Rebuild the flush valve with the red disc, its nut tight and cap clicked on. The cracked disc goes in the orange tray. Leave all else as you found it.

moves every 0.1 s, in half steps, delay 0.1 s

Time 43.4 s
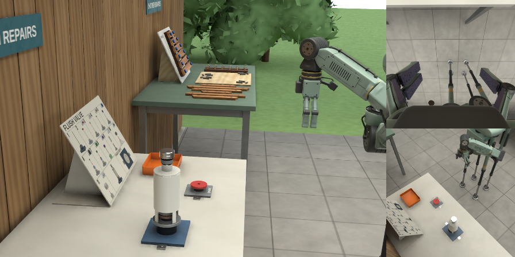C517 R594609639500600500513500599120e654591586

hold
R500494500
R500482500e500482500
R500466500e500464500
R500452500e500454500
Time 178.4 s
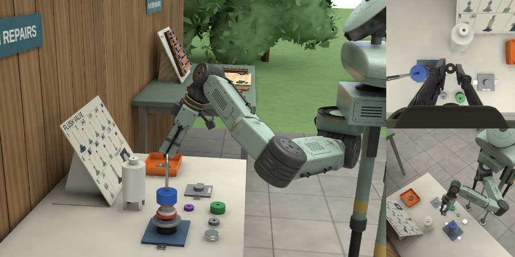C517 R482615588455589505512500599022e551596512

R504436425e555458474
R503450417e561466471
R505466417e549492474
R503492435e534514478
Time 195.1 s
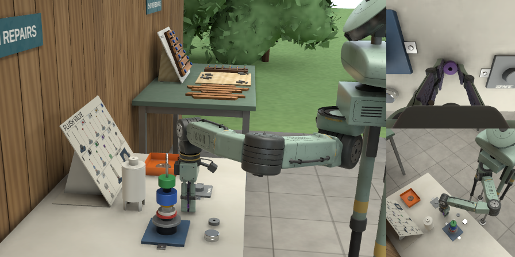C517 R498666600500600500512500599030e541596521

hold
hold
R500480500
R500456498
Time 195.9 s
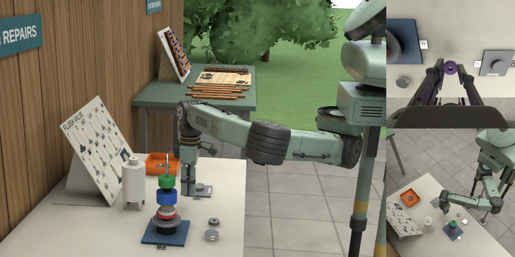C517 R497650599500600500512500599030e543589521

R487404473e520462498
R486404465e522464498
R483408458e524466495
R481412452e520470498
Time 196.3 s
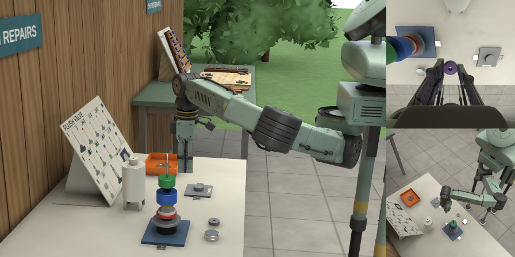C517 R494628592500600500512500599030e548580520

R478418448e518474498
R475422442e518476500
R473426435e516478500
R472434429e514480500
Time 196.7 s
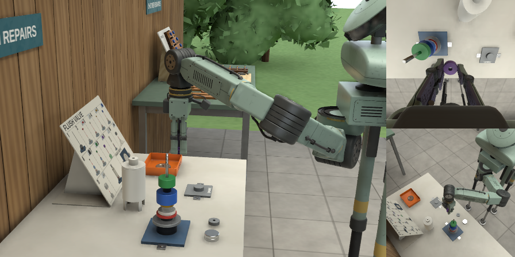C517 R490610580500600500512500599030e552574520

R469446425e512486499
R470462427e508494497
R478490444e504502496
R486516465
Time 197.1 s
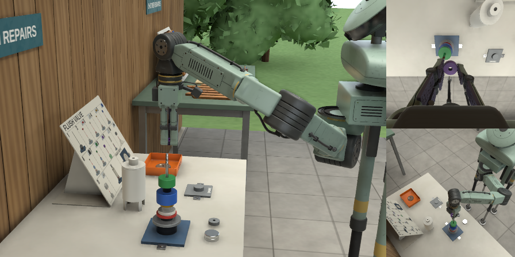C517 R483600565500600501512499599030e554571520

R492526483
R498520496
R500512500
hold
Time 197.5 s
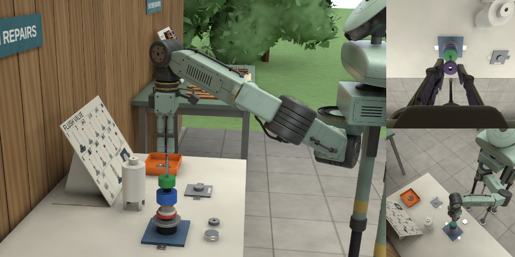C517 R482604562500600500512500599030e555574518

hold
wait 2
R500502500
R500506500
R500510500
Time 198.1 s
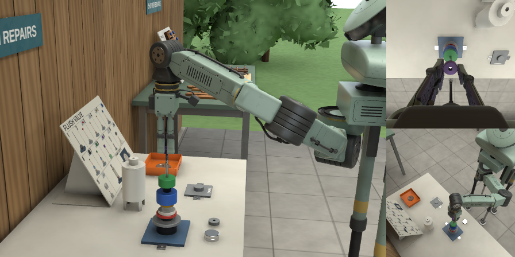C517 R482605561500600500512500599030e555574518

R500512500
R500512500
R500510500
R500510502
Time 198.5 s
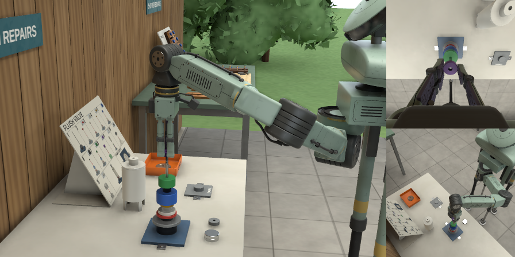C517 R482607561500600500512500599030e555575517

R500512502
R500512500
R500510498
R500510500
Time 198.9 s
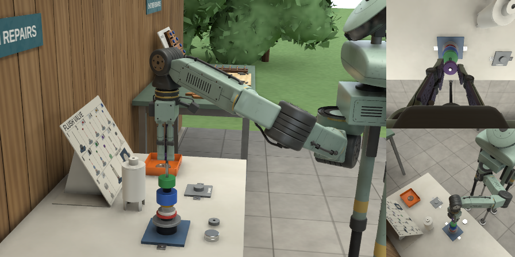C517 R482610562500600500512500599030e555577516

R500512500
R500512500
R500510500e506498497
R500510500
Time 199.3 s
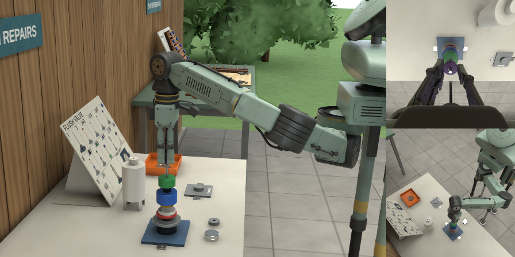C517 R482612562500600500512500599030e555578516

R500508500
hold
hold
hold
R500514500
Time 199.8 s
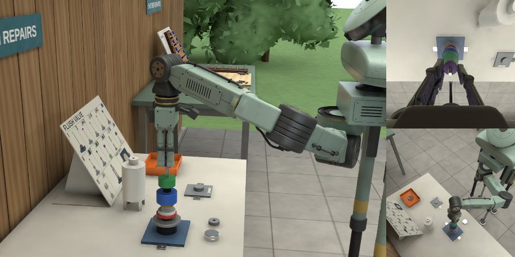C517 R482614562500600500512500599030e555578515

R500530500
R500536500
R502532500
R502524500
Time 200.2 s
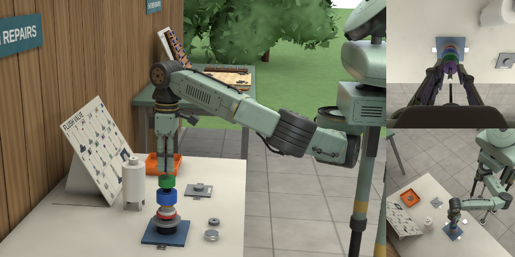C517 R482619562500600500512500599030e555581514

R500518500500500500520
R498510500
R500504500
R500502500
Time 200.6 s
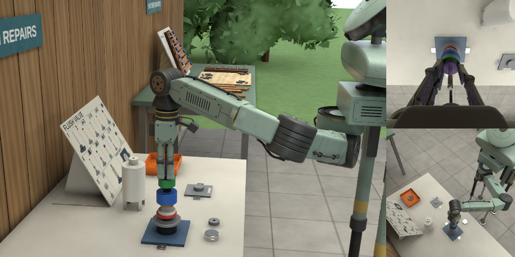C517 R482623562500600500512500599035e555583513

hold
R500500500
hold
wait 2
R514486500500500504500e519488492
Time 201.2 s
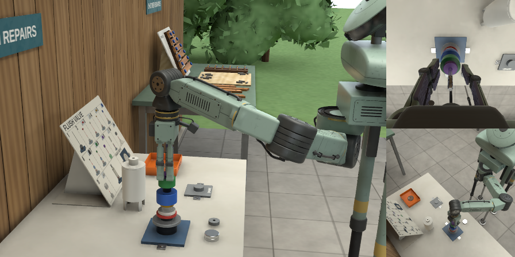C517 R482623561500600500512500599050e555583513

R530470503501500508540
R547454511501500510540
R555450526502500514540
R544464549502500516540e529480493
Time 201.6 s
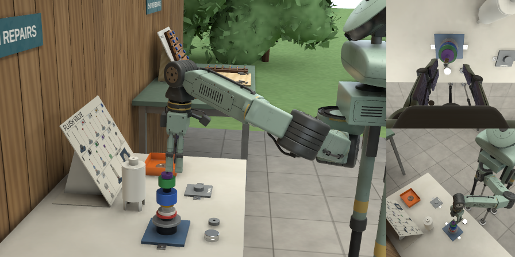C517 R490616563494600500512500599059e561580511

R524486568504500516536e508484503
R497508581504500518500e485492512
R476524589502500522500e466498520
R459536587503500524500e448522522
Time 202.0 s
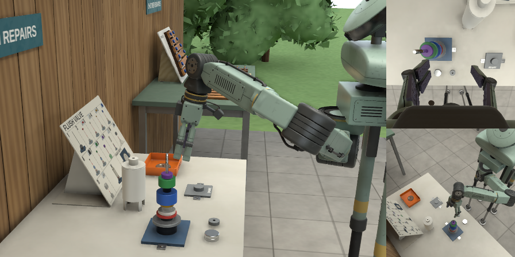C517 R493614579480598502511500599093e564577511

R446540578505500524500e438542523
R435542568504500522500
R428540560504500522500
R430532544504500518500
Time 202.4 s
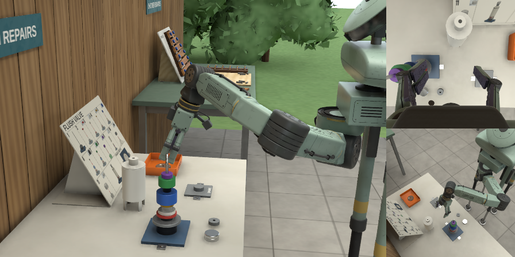C517 R481623595464593504511501599099e551582517

R437526529502500514500
R449518516501500510500e479510514
R464512506501500508500e491502507
R482504500e496502502
